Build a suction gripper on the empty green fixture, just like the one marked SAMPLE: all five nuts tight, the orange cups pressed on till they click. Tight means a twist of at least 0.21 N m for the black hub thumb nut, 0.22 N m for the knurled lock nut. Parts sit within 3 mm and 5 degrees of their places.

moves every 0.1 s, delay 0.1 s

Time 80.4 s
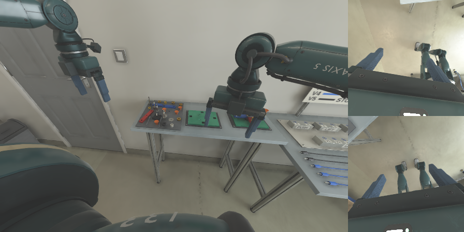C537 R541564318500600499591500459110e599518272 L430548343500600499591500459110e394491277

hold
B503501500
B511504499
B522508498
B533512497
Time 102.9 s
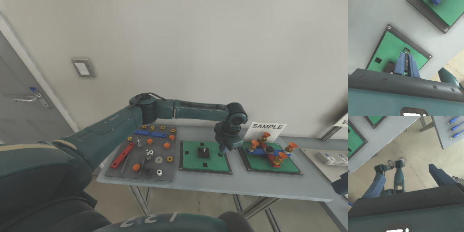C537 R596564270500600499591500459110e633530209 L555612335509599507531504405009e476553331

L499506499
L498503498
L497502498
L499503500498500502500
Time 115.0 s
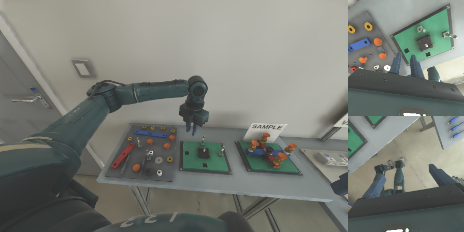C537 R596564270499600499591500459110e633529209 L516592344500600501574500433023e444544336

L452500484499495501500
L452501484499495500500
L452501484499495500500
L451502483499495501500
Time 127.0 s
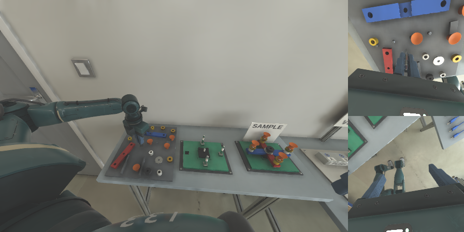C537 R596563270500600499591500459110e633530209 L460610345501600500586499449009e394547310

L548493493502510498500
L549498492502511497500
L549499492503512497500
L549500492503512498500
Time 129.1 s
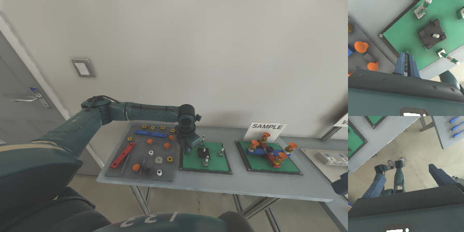C537 R596564270500600499591500459110e633530209 L515614337508599508560501420009e436556333

L498501498
L499502499498500502500
L501504500496500505500
L502506501494500507500
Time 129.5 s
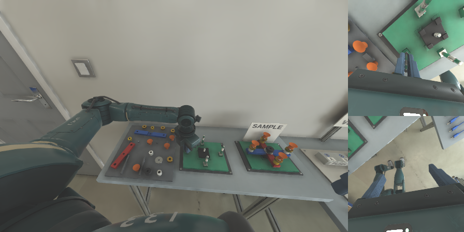C537 R596564270500600499591500459110e633530209 L515615337507600507560501420009e436556333

L502506501494500506500
L501503501497500504500
hold
hold
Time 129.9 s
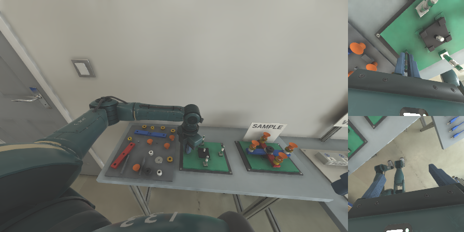C537 R596564270500600499591500459110e633530209 L516617338499600500560501420009e441557333

L500500500500500500514
hold
hold
hold
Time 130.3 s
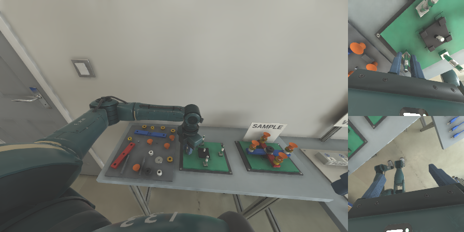C537 R596564270500600499591500459110e633530209 L516617338499600500560501420023e441557333

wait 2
L500490500
L500479500
L499466501500502500500
L496458503500505500500
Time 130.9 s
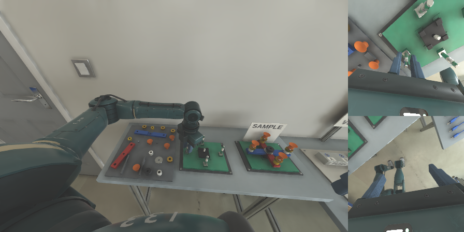C537 R596564270500600499591500459110e633530209 L515610337499600500559501419023e441553334

L489456508500508500500
L481459514499511500500e483476500
L473468521499515500500e475480497
L467479526500516500513
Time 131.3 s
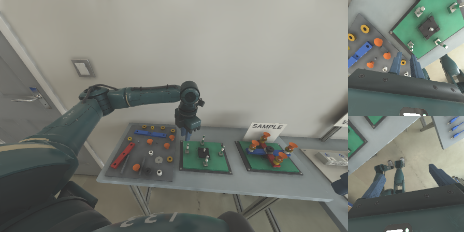C537 R596563270499600499591500459110e633530209 L511593341500600500550500413023e436545334

L463489528500517500500
L463498528500517500500
L463506528500517500500
L464513527500517501500
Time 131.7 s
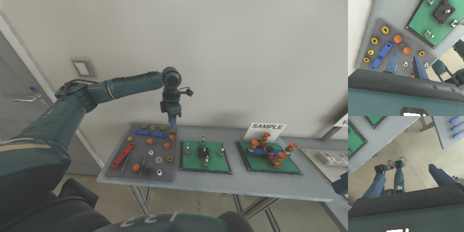C537 R596564270500600499591500459110e633530209 L493588354501600500523499403036e421543330

L466522526500517501500
L470531523500517500500
L477537518501516500500
L483540513501513500500
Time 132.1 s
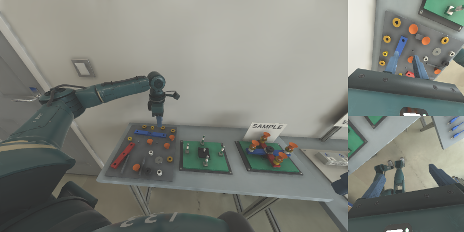C537 R596564270499600499591500459110e633530209 L479599365501600499497499400036e414548326

L490537508500509500500e498508498
L494532504500507500500
L498521502501504500500
L500513500
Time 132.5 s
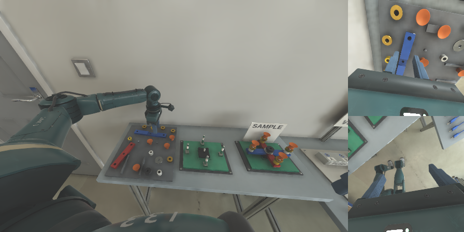C537 R596564270500600499591500459110e633530209 L475613367501600499485499401036e413550325

L500506500
hold
hold
hold
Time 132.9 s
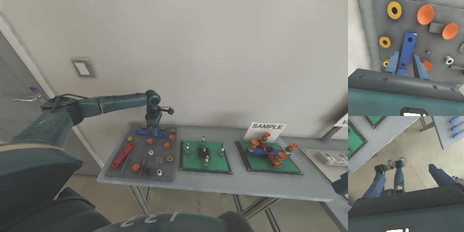C537 R596564270500600499591500459110e633530209 L475616368500600500484500401036e414552325

L501507500
L501514499
L500514499
L500510500
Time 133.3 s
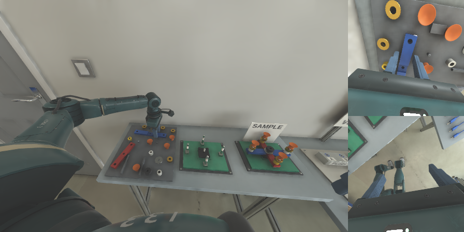C537 R596564270500600499591500459110e633530209 L475621367500600500484500401036e414553325

L500505500
hold
hold
L500500500500500500464
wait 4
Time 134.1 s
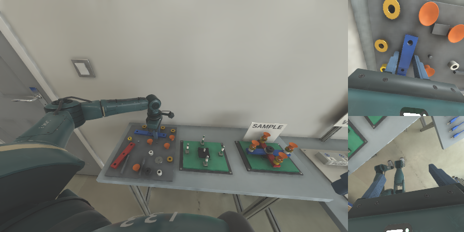C537 R596564270500600499591500459110e633530209 L475622367500600500484500401036e414554325

hold
hold
hold
hold
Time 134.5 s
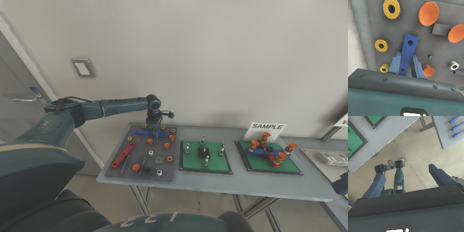C537 R596564270500600499591500459110e633530209 L475622367500600500484500401025e414554325

hold
L500490500
L503478499
L511467496500499500500
L519461491
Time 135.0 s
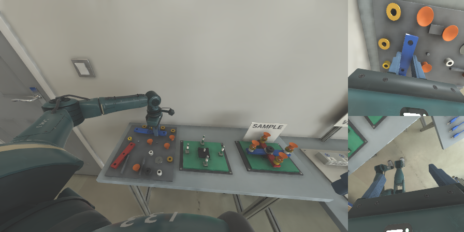C537 R596563270500600499591500459110e633530209 L477614367501600500484500401025e414551326

L529462486500499500500
L535470483500498500500e521489511
L541477481500498500500
L543483480500498500500
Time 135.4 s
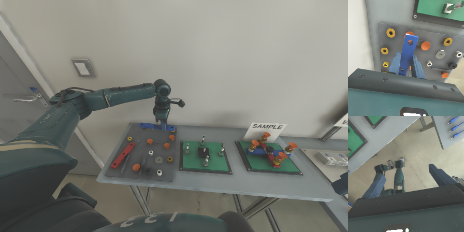C537 R596564270500600499591500459110e633530209 L492600360501600500487500401025e423547330

L545489479499498500500
L547493479500498500500
L547497478500498500500
L546499479500498500500e542498506
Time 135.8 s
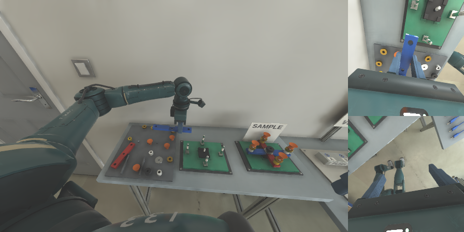C537 R596564270500600499591500459110e633530209 L512597351500600500490500401025e439548335

L546500478500498500500
L546501479500498500500
L545502479
L543503480500499500500
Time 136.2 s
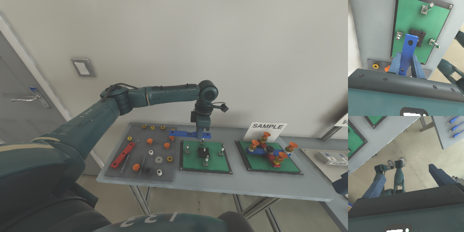C537 R596563270500600499591500459110e633530209 L532597342500600499493499400025e458547335

L538504482
L528506487500499500500
L516508492
L506508497
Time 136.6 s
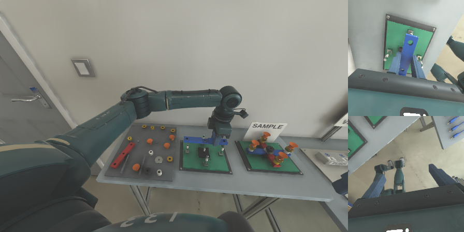C537 R596563270500600499591500459110e633530209 L545599336499600499494499400025e470548333

L501505500
hold
hold
hold
L500507500e499499500
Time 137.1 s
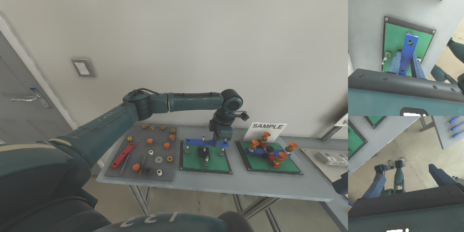C537 R596563270500600499591500459110e633530209 L546601336500600499494499400025e471550333

L500515500
L500519500
L500518499501500500500
L500513499
